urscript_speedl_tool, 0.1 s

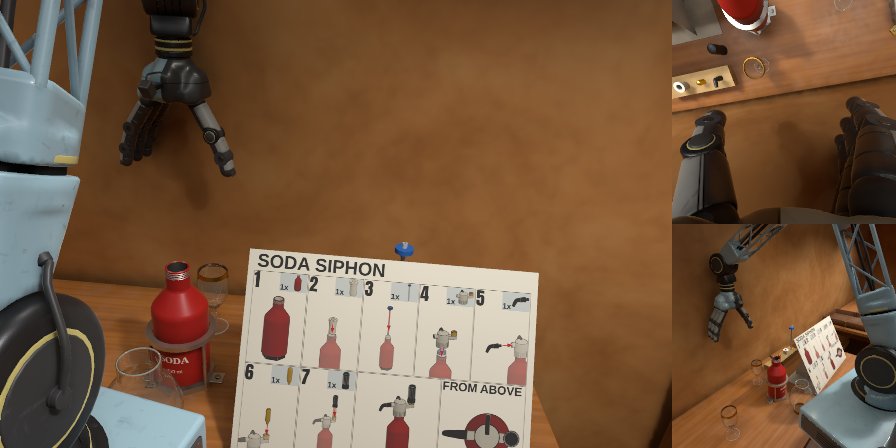R -259 315 906, 0 100 0, -96 0 27, 152, tips 0 -92 176, 30 90 178, 0 90 178, -30 90 178. Camera 632, 3 43 90, 100 -7 0

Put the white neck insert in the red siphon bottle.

speedl(in_tool([0.014, -0.004, 0.001, 0.00, 0.00, 0.00]), a=5)
rq_move(0)
set_thumb([0.000, 0.000, 0.000])
set_index([0.000, 0.000, 0.000])
set_middle([0.000, 0.000, 0.000])
set_ring([0.000, 0.000, 0.000])
